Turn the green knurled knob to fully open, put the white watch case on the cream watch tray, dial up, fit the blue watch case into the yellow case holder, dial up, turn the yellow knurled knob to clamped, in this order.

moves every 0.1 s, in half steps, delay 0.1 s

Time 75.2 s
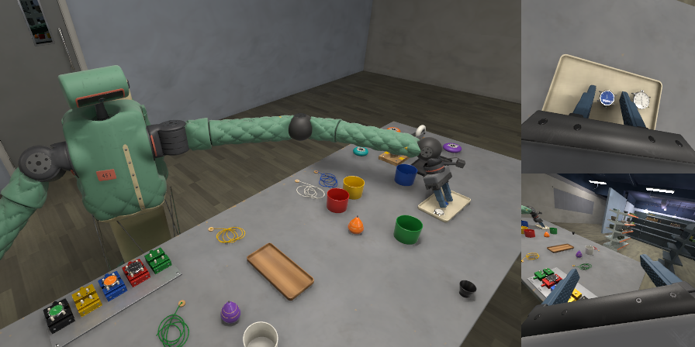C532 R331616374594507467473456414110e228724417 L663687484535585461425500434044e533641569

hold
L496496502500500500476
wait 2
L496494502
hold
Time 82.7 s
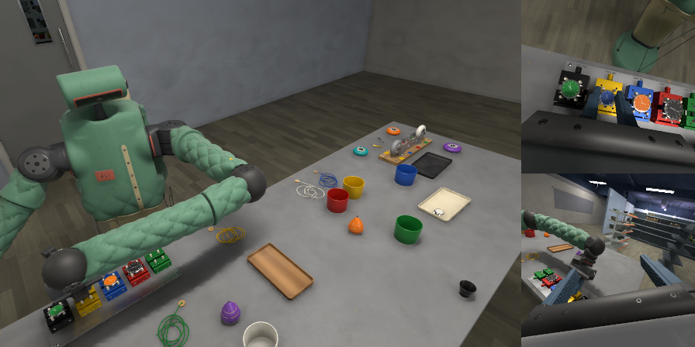C532 R330616374594507467473457414110e228723416 L369676390466585541576499565027e482632452

hold
hold
hold
L501498502
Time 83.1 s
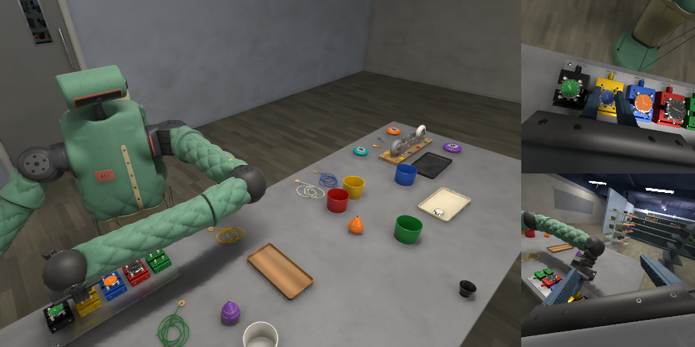C532 R330616374594507467473457414110e228723416 L369677390466585541576499565027e482633452

hold
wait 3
L502496504
L502496505
hold
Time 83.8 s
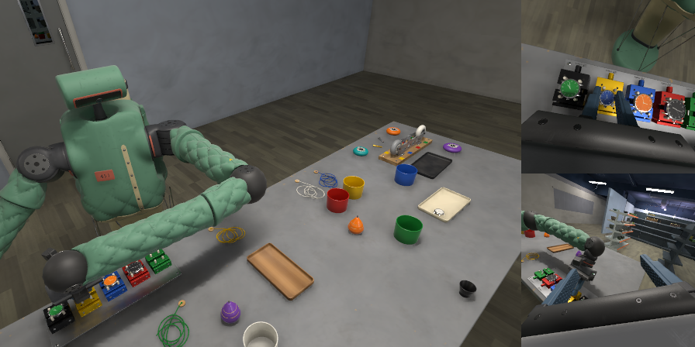C532 R330616374594507467473457414110e228723416 L369677390466585541576499565027e482633452

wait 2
L500498504
L501500506
L501498506
hold
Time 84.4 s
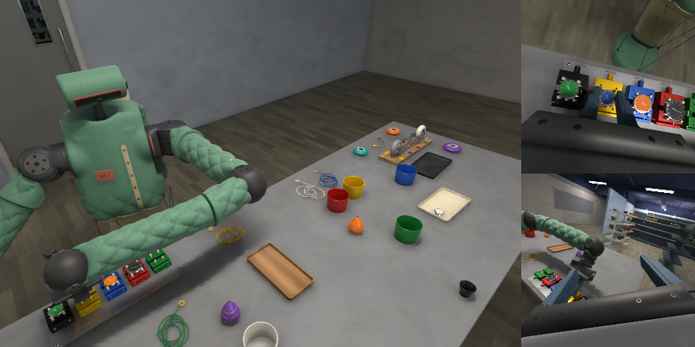C532 R330616374594507467473457414110e228723416 L369677390466585541576499565027e482633452

hold
hold
L501500502
L502502504
L500504504
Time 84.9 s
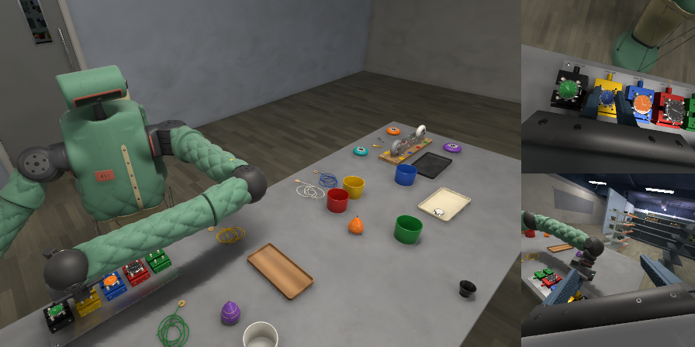C532 R330616374594507467473457414110e228723416 L369678390466585541576499565027e482633452

L499504503
L501504502
L501502502
L501502502498498501500
